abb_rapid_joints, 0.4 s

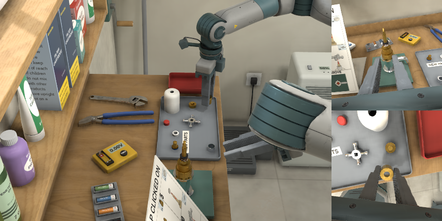R joints 95 46 -97 90 -87 86 -123, 660 -312 893, 0 0 -100, -21 -98 0, 29. L joints 113 6 -118 137 46 -108 142, 566 43 1010, 90 14 -42, 16 -99 0, 26. Torso joints 641. Base. Camera 554 852 1775, 16 -76 -62, -98 -20 -1
T_ROB_R: MoveAbsJ [94.5,45.6,-97.4,90.4,-86.9,85.6,-123.3], vmax, fine, tool0;
T_ROB_R: g_MoveTo 29.2;
T_ROB_L: MoveAbsJ [112.5,5.7,-117.6,137.4,45.8,-108.4,142.3], vmax, fine, tool0;
T_ROB_L: g_MoveTo 26.2;
Set_torso [641.1];
Set_base [0.0,0.0,0.0];

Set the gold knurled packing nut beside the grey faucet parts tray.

T_ROB_R: MoveAbsJ [93.8,47.0,-98.2,90.3,-87.6,84.3,-124.3], vmax, fine, tool0;
T_ROB_R: g_MoveTo 0.0;
T_ROB_L: MoveAbsJ [112.3,5.6,-117.8,137.4,45.6,-108.5,142.5], vmax, fine, tool0;
Set_torso [643.1];
Set_base [0.0,0.2,0.0];
